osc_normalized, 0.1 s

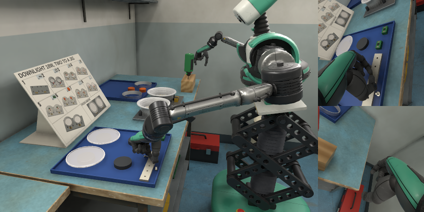R 383 -518 899, 1 -1 -100, 99 -17 1, 35, tips 15 13 125, 15 81 125, 6 43 74, -10 40 66, -22 39 59. L 444 558 796, -1 0 -100, -65 76 0, 0, tips 18 -35 106, 19 -54 108, 7 -44 65, -10 -42 58, -22 -41 53. Base. Camera 263 1178 1229, 22 -91 -36, -97 -24 0

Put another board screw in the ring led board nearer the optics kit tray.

[0.000, 0.000, 0.000, 0.000, 0.000, 0.000, 0.27, 0.000, 0.000, 0.000, 0.000, 0.000, 0.000, 0.000, 0.000, 0.000, 0.000, 0.000, 0.000, 0.000, 0.000, 0.000, 0.000, 0.000, 0.007, 0.000, 0.000, 0.000, 1.00, 0.000, 0.000, 0.000, 0.000, 0.000, 0.000, 0.000, 0.000, 0.000, 0.000, 0.000, 0.000, 0.000, 0.000, 0.000, 0.000, 0.000, 0.000]
